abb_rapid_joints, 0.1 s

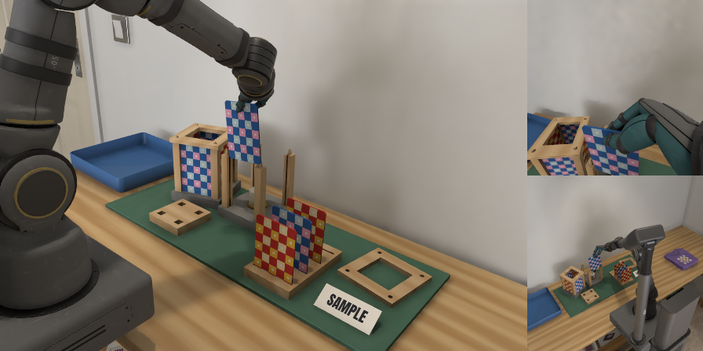R joints 2 11 -12 110 -107 -43 137, 535 52 283, 6 69 -72, 100 -8 0, 0, tips 13 32 104, 18 43 106, 3 45 105. Torso joints 574. Base. Camera -167 -582 559, 71 58 -41, 64 -77 3
MoveAbsJ [1.6,11.5,-11.7,110.5,-106.9,-43.3,137.4], vmax, fine, tool0;
g_MoveTo 0.0;
Set_thumb [12.7,32.2,104.5];
Set_index [17.9,43.1,105.8];
Set_middle [3.5,44.7,104.6];
Set_torso [573.9];
Set_base [0.0,0.0,0.0];

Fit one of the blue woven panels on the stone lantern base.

MoveAbsJ [0.7,11.1,-11.0,111.8,-105.4,-40.7,137.1], vmax, fine, tool0;
g_MoveTo 0.5;
Set_thumb [13.8,40.3,102.0];
Set_index [17.2,36.9,103.5];
Set_middle [3.7,42.9,103.3];
Set_base [0.2,0.2,0.0];
